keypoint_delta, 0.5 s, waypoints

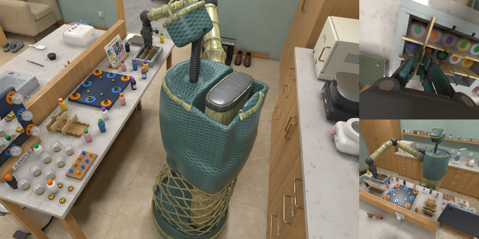R -219 956 1767, 0 100 0, -29 0 -96, 14. Base. Camera 1015, 2 70 71, 100 -2 0

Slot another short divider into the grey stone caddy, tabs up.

R500476500501501506498501497 B500500500
